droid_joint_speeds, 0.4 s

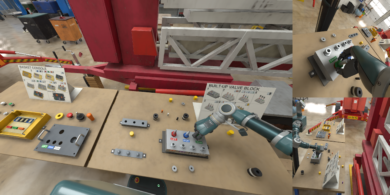R joints 61 66 -84 93 115 -77 -105, 399 -264 95, -2 0 -100, -54 84 1, 23, tips 16 27 124, 24 65 125, 6 65 125, -10 43 56, -22 42 51. Torso joints 830. Base. Camera 130 10 699, 64 13 -76, 19 -98 0

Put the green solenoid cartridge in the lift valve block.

[-0.01, -0.01, 0.00, -0.02, 0.00, 0.00, -0.01, 0.92, 0.000, 0.000, 0.000, 0.000, 0.000, 0.000, 0.000, 0.000, 0.000, 0.000, 0.000, 0.000, 0.000, 0.000, 0.000, 0.000, 0.000, 0.000, 0.000]
